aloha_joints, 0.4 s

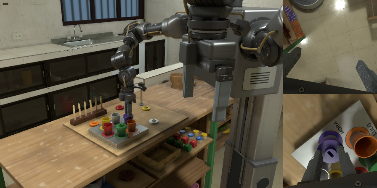R joints 73 64 -109 122 -63 -24 137, 340 -397 104, 0 0 -100, -10 99 0, 31. L joints -11 136 18 124 -63 37 145, 382 422 490, 0 0 -100, 0 100 0, 110. Torso joints 932. Base. Camera 618 836 677, -26 -90 -35, -96 27 0
[-0.191, 2.372, 0.323, 2.161, -1.098, 0.652, 2.538, 1.00, 1.272, 1.124, -1.900, 2.121, -1.103, -0.412, 2.387, 0.28, 0.932, 0.000, 0.000, 0.000]

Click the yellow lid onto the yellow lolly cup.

[-0.193, 2.373, 0.324, 2.162, -1.097, 0.651, 2.540, 1.00, 1.274, 1.125, -1.899, 2.121, -1.104, -0.410, 2.388, 0.28, 0.933, 0.000, 0.000, 0.000]
